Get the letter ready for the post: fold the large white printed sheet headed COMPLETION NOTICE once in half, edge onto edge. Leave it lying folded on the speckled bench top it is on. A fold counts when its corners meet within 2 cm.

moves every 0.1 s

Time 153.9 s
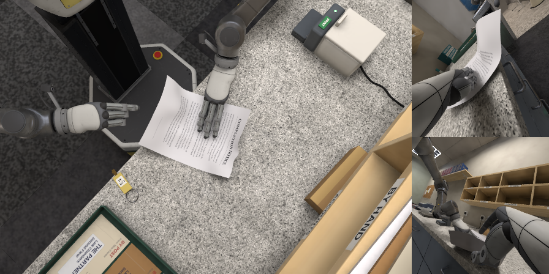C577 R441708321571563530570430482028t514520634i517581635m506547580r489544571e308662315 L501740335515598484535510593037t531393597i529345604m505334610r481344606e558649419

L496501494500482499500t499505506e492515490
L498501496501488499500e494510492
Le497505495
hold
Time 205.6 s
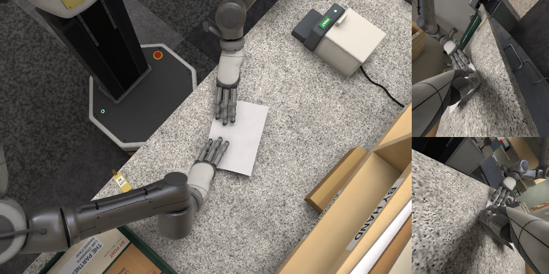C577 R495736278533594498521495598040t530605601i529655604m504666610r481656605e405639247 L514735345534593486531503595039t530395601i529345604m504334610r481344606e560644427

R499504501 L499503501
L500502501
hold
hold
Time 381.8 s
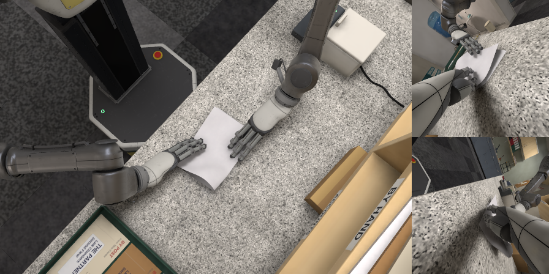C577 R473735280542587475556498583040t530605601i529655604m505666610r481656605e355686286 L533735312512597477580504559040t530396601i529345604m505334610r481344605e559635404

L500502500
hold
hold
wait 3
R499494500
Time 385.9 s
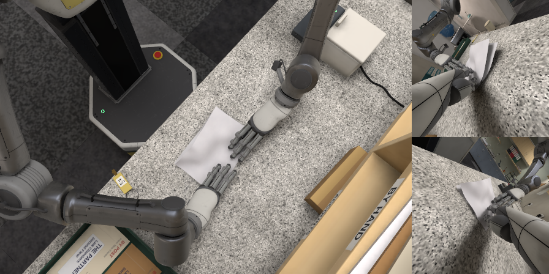C577 R495736261525596493540496591040t530605601i529655604m505666610r481656605e394676267 L533736312512597477580504559040t530396601i529345604m505334610r481344605e559635404

R500502501 L499502501
R500502501 L500502501
R500501501 L500502501
R499501501 L499502501t500499499
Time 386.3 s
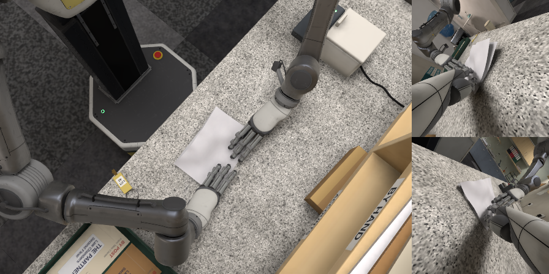C577 R496737261525596493540496591040t530605601i529655604m505666610r481656605e394676267 L534737312512597477580504559039t530396601i529345604m505334610r481344605e559636404

R499501501i500499501
R499501501 Lt500498498
L500500501
Lt500499498i500500501
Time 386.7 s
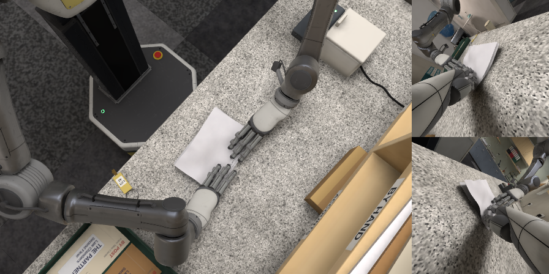C577 R495738261525596493540496591039t531605601i529655604m505666609r481656605e394677267 L533738312512597477580504560038t531394599i529345604m505334610r481344605e559637404

Ri501499501
Li500500501
Lt500501502
Rt500499501m500500501
Lt499502503
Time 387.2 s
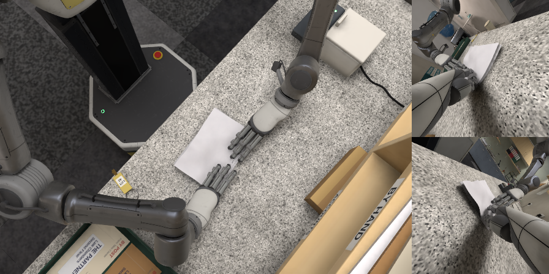C577 R495738261525596493540496591039t531605600i529655604m505666609r481656605e394677267 L533738312512597477580504559038t531394599i529345604m505334610r481344605e559637404

Lt499502503
Ri500499502 Lt499503503
Rt500499502 Lt499502503
Li501501500
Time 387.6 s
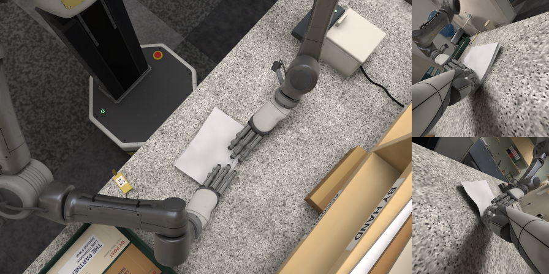C577 R495738261525596493540496591039t531605600i529655605m505666610r481656605e394677267 L533738312512597477580504559039t531395600i528345605m505334610r481344605e559637404

hold
Rt500499500i501499500
Rt500501499
Rt500502498i501499499 Lt499502502
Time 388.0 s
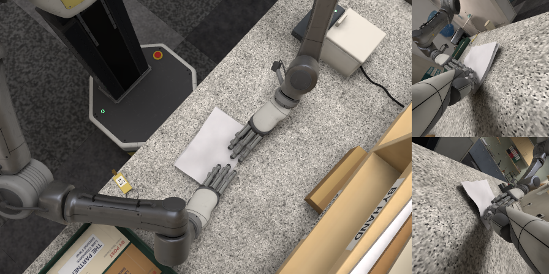C577 R495738261525596493540496591039t531605600i529655604m505666610r481656605e394677267 L533738312512597477580504560039t531395601i529345604m505334610r481344605e559637404

Rt499497503
Lt499502503
Rt499498502i500498502
Ri500498503 Li500500501
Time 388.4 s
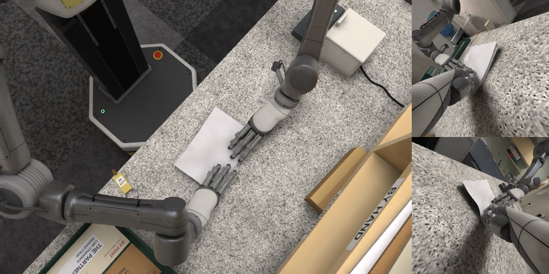C577 R495738261525596493540496591039t531605600i529654604m505666610r481656605e394677267 L533738312512597477580504560039t531395601i529345604m505334610r481344605e559637404

R500500500t500500501 Lt500502502
hold
Rt499498503i501499501 Lt499503503
Li500501501
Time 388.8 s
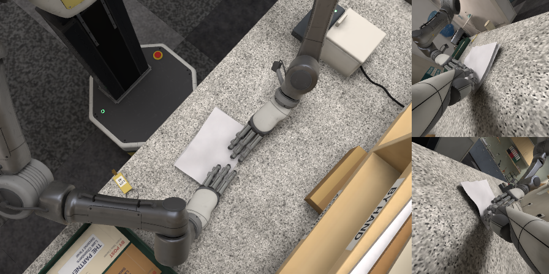C577 R495738261525596493540496591038t531606600i529654605m505666610r481656605e394677267 L534738312512597477580504560040t530395601i529345605m505334610r481344605e559637404

R500499501i500500501
R500498501 L499499501t500501502
Rt499497504 L499498501
R500497501 L500497501t500501502
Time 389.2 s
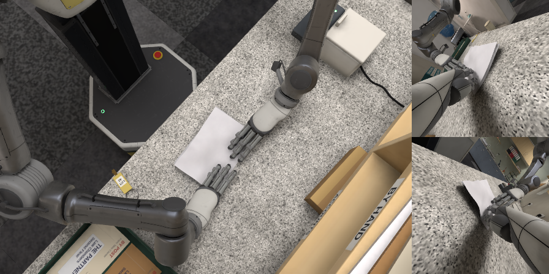C577 R496737261525596493540496591039t530605601i529655605m505666610r481656605e394676267 L533737312512597477580504560040t530396602i529345605m505334610r481344605e559637404

Rt499497504
Rt500498502
R499499501 Li500500499
Rt500499500i500500499 Lt500501501
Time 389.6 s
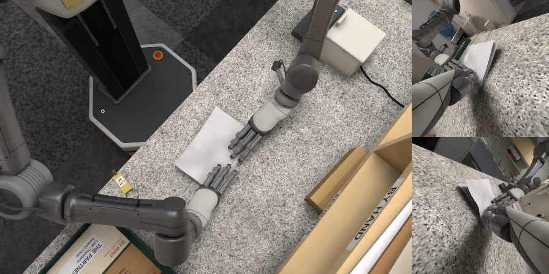C577 R496737261525596493540496591041t530603603i529654605m505666610r481656605e394676267 L534737312512597477580504560040t530397603i529346605m505334610r481344605e559636404

Rt500500499 Lt500501500i500499499
Rt500501499 Lt500500499
Rt500502499 Lt500499499
R500498501 L499498501
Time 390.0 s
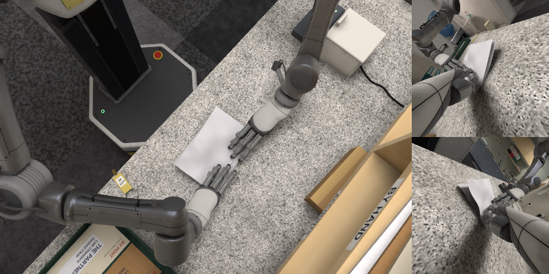C577 R496737261525596493540496591041t530603603i529655604m505666610r481656605e394676267 L534737312512597477580504559041t530397602i529345604m505334610r481344605e559636404

R500497501 L499497501t500499499
Rt500501499 L500497501
R499497501 L500497501
R499497501
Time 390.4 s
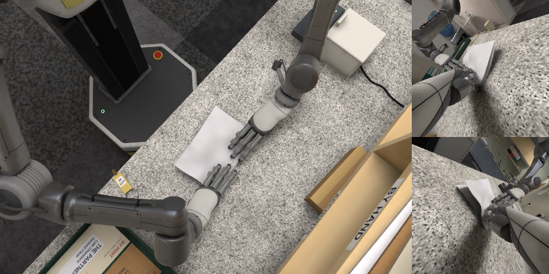C577 R496737261525596493540496591040t530604601i529655604m505666610r481656605e394676267 L534736312513597477580504559040t530396601i529345604m505334610r481344605e559635404

L499498501
hold
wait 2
R500498501 L500498500
R500497501 L500497500
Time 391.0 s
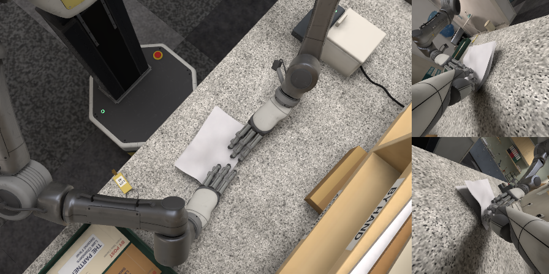C577 R496736261525596493540496591039t530605601i529655604m505666610r481656605e394676267 L533736312513597477580504560040t530396601i529345604m505334610r481344605e559635404

R499496501 L499497501
R499497501 L499497502
hold
hold
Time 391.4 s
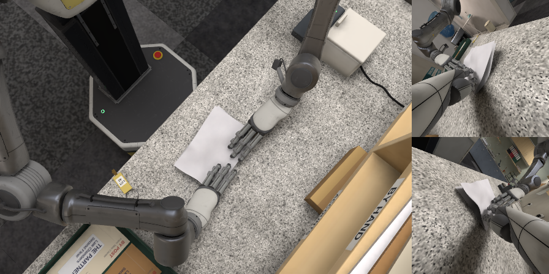C577 R496735261525596493540496591039t530605601i529655604m505666610r481656605e394676266 L533735312513597477580504559040t530396601i529345604m505334610r481344605e560634404

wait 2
R500497501 L500498500
R500496501 L499496501
R499496501 L499496501
R499496501 L500496501
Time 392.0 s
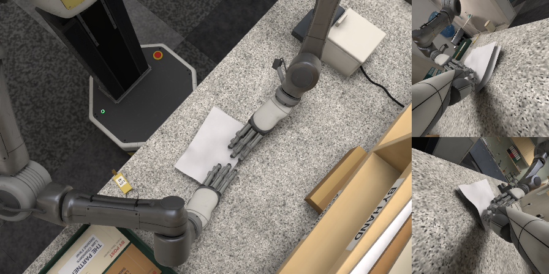C577 R496734261525596493540496591039t530605601i529655604m505666610r481656605e393675266 L533734312513597477580504560040t530396601i529345604m505334610r481344605e560633404

hold
hold
hold
hold
hold
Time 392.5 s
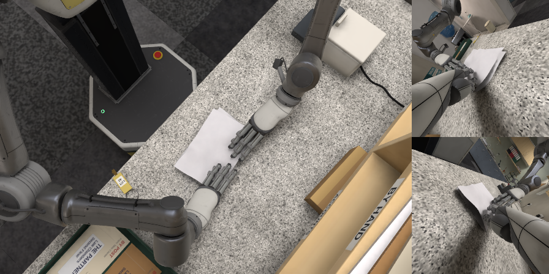C577 R496734261525596493540496591039t530605601i529655604m505666610r481656605e393675266 L534734312513597477580504560040t530396601i529345604m505334610r481344605e560633404

R499497501 L499498501
R499496501 L499496501
R499495501 L499495501
R500496501 L499496501
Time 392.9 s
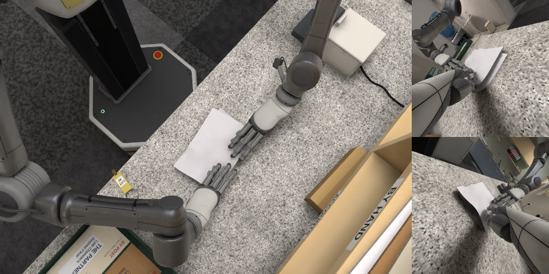C577 R495733261525596493540496591039t530605601i529655604m505666610r481656605e393675266 L533733312513597477580504560040t530396601i529345604m505334610r481344605e560632404

R500497501
hold
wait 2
R499497501 L499497501
R499496501 L500496501
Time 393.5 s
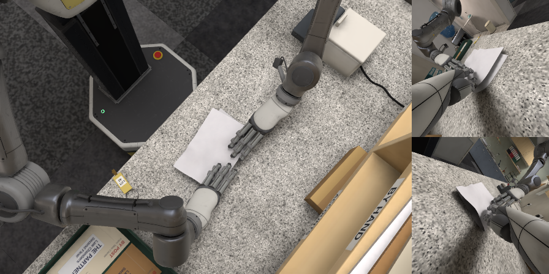C577 R495732261525596493540496591039t530605601i529655604m505666610r481656605e393675265 L533732312512597477580504559040t530396601i529345604m505334610r481344605e560631404

R500495501 L500495501
R500496501 L500496501
R500497501 L499497501
hold
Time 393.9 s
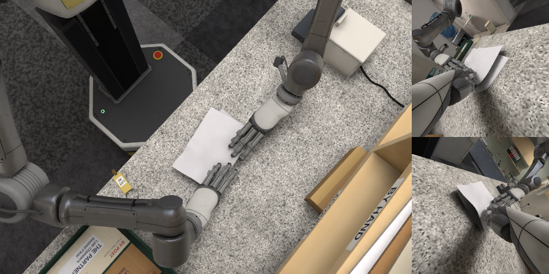C577 R496731261525596493540496591039t530605601i529655604m505666610r481656605e393674265 L533731312513597477580504559040t530396601i529345604m505334610r481344605e560630404

hold
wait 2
R499497501 L500498501
R499496501 L500496501
R499495501 L500495501
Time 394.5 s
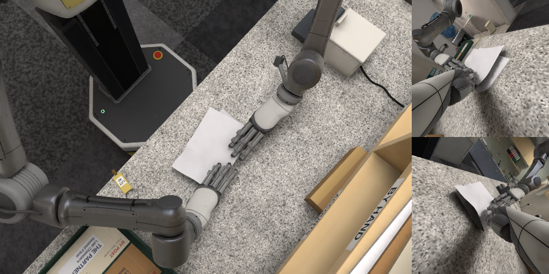C577 R495730261525596493540496591039t530605601i529655604m505666610r481656605e393674265 L534730312513597477580504560040t530396601i529345604m505334610r481344605e561630404

R500496501 L499496501
R500497501 L499497501
hold
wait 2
R499497501 L500498501
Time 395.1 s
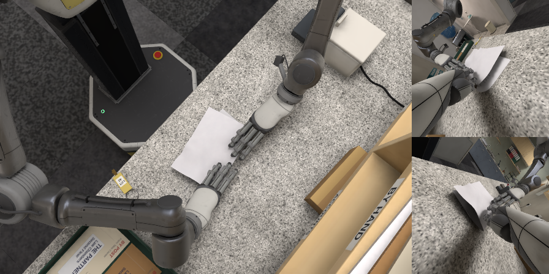C577 R496729260525596493540496591039t530605601i529655604m505666610r481656605e393674265 L533729312513597477580504560040t530396601i529345604m505334610r481344605e561629404

R499496501 L500496501
R500495501 L499495501
R500496501 L499495501
R499497501
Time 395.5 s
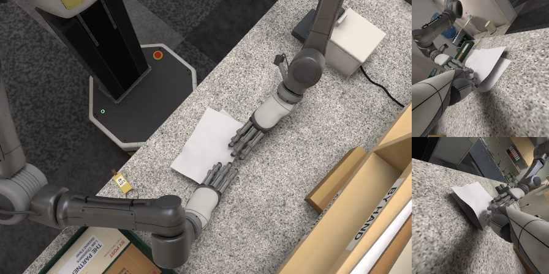C577 R496728260525596493540496591039t530605601i529655604m505666610r481656605e393673264 L533728312513597477580504559040t530396601i529345604m505334610r481344605e561628404

R499498501
hold
hold
hold
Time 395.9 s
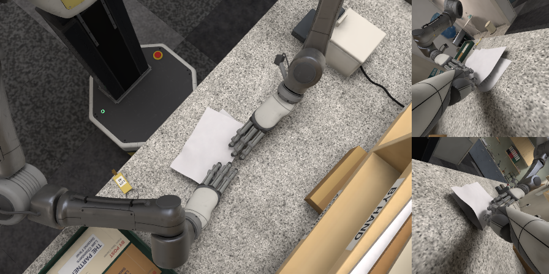C577 R496728260525596493540496591039t530605601i529655604m505666610r481656605e393673264 L533728312513597477580504559040t530396601i529345604m505334610r481344605e561627404

hold
R501497503 L501496504500499500500
R503495505 L503494507500498500500
R504498506 L505497508
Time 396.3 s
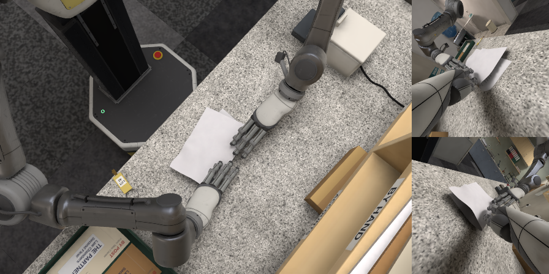C577 R496727261525596493540496591039t530605601i529655604m505666610r481656605e393673264 L534726314513597477579504561040t530396601i529345604m505334610r481344605e562626405

R504503506 L504502507
R503506504 L504505504
R502506502 L502507502
R500507501 L501508501
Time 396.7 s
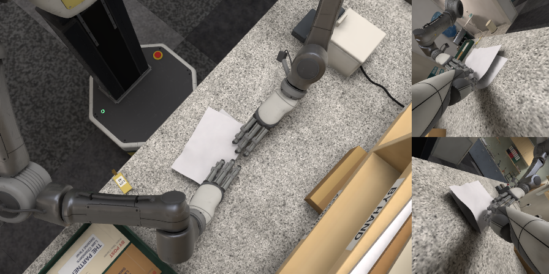C577 R498730263525597493540496591039t530605601i529655604m505666610r481656605e394674265 L536729315513597477579504561040t530396601i529345604m505334610r481344605e562628407

R500507501 L500508501
R499507501 L500507501
R499506501 L499507500
R499507501 L500507500
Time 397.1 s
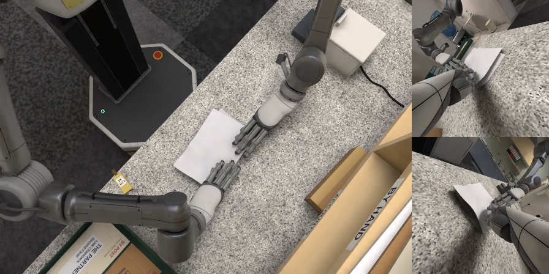C577 R498733263525596493540496591039t530605601i529655604m505666610r481656605e395675266 L536732315513597478579504561040t530396601i529345604m505334610r481344605e561631407

R500507501 L500508500
R500507501 L500508501
R500507501 L499507501
L499504501
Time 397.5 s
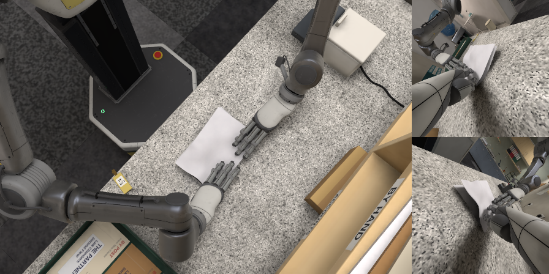C577 R498736263525597493540496591039t530605601i529655604m505666610r481656605e396677267 L536736315513597478579504561040t530396601i529345604m505334610r481344605e560635406

L499501501
hold
hold
hold
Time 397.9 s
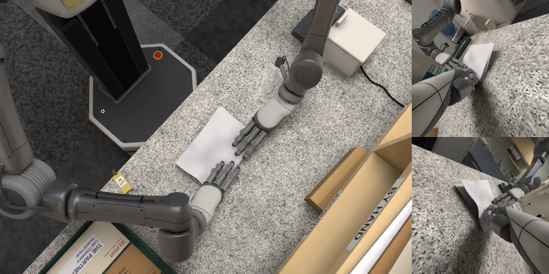C577 R498736263525596493540496591039t530605601i529655604m505666610r481656605e396677267 L536736315513597477579504561040t530396601i529345604m505334610r481344605e560635406

hold
hold
R499500501 L500500501
R499501501 L500501501
R499502501 L499502501
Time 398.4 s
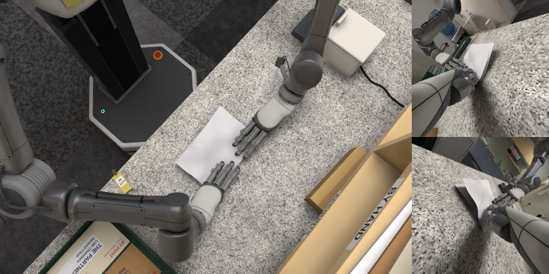C577 R498737263525596493540496591039t530605601i529655604m505666610r481656605e396677267 L536737315513597478579504561040t530396601i529345604m505334610r481344605e560635406

R500502501 L499502501
L499502501
R500501501 L499502501
R499502501 L499503501
